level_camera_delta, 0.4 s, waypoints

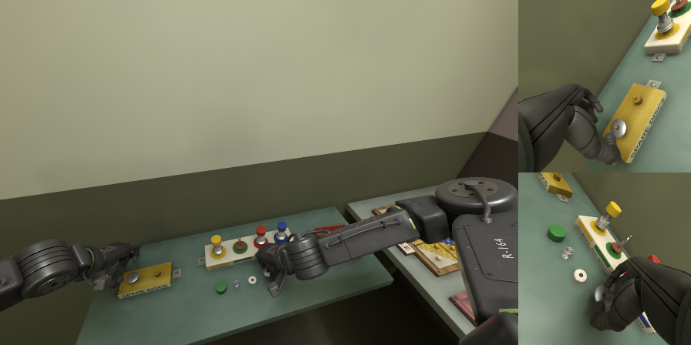R 23 537 307, 0 100 0, -62 0 79, 14, tips 14 20 91, 14 56 91, 5 37 57, -8 35 51, -18 34 45. L -330 500 288, 0 100 0, -14 0 -99, 23, tips 13 -14 90, 14 -64 92, 5 -37 62, -8 -34 55, -18 -33 50. Base. Camera 1317, 0 56 83, 100 0 0

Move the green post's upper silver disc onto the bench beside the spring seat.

R503521498500500500497t500501499i500497499m500500500r500500501l500500499 L500500500500500500501t500501500i500500500m500500499r500500500l500500500 B500500500
